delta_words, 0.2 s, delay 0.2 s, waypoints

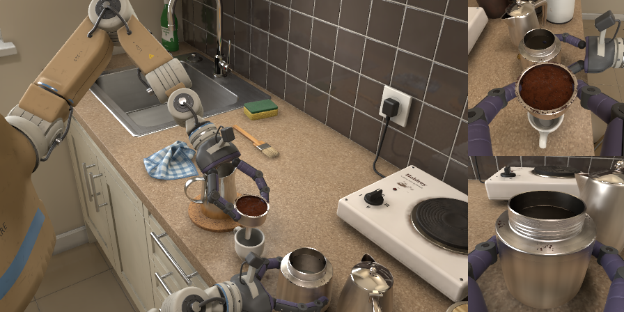R 132 656 611, 86 21 46, 47 0 -88, 91, tips 0 -55 146, 0 53 147. L 35 561 713, 54 56 -63, -76 0 -65, 55, tips 0 37 146, 0 -35 147. Camera 699, 0 53 85, 100 -1 0

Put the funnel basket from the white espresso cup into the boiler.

R right 0 tipaway 0 close 15t500510500i500484500 L right 23 up 39 near 22 tipaway 0 close 15t500489498i500515497
